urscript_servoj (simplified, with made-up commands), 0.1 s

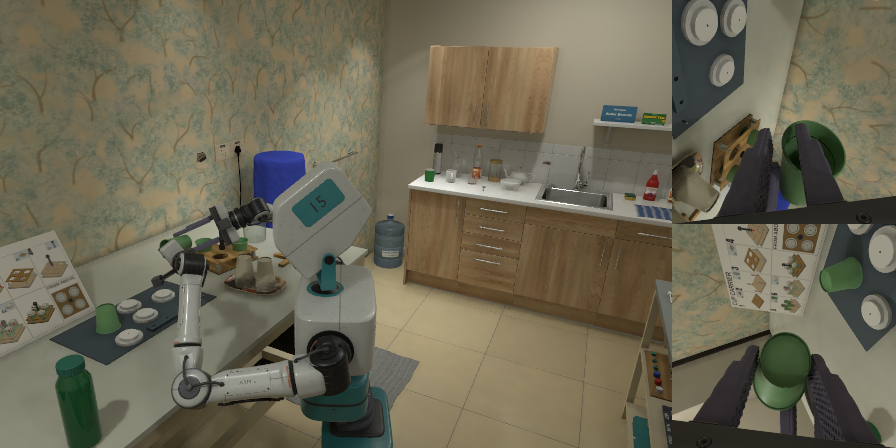R joints 122 67 -79 122 -101 59 157, 520 -186 1350, 87 38 -32, -43 25 -87, 52. L joints 81 9 -42 97 -120 68 138, 537 -132 1322, 51 -80 -31, 57 5 82, 24. Torso joints 396. Base. Camera 27 1178 1920, 1 -94 -34, -100 -2 2
right: servoj([2.1256, 1.1653, -1.3856, 2.1330, -1.7710, 1.0334, 2.7428])
right: rq_move(152)
left: servoj([1.4132, 0.1640, -0.7399, 1.7011, -2.0949, 1.1904, 2.4109])
left: rq_move(207)
set_torso([0.396])
set_base([0.000, 0.000, 0.0000])

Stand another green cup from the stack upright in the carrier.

right: rq_move(155)
left: servoj([1.4124, 0.1640, -0.7401, 1.7014, -2.0950, 1.1900, 2.4108])
left: rq_move(254)
set_base([0.000, 0.000, -0.0002])
